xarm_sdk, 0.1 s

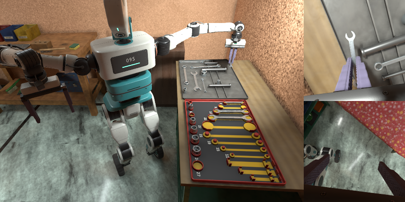R 298 -411 258, 0 0 -100, 0 -100 0, 128. L 94 801 95, 0 1 -100, -65 -76 0, 10. Base. Camera 1028 -267 787, -72 30 -63, 43 90 -5
right.set_servo_cartesian([298.4, -411.5, 258.4, 179.9, 0.0, 0.0])
right.set_gripper_position(850)
left.set_servo_cartesian([94.3, 801.3, 95.3, -179.8, 0.5, -40.6])
left.set_gripper_position(64)
base.move(0.0, 0.0, 0.0)

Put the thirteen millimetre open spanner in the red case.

right.set_servo_cartesian([298.6, -411.4, 258.2, 180.0, -0.1, 0.0])
left.set_servo_cartesian([138.2, 762.7, 97.3, -180.3, 0.1, -51.1])
left.set_gripper_position(0)
base.move(-0.2, 0.0, 0.0)
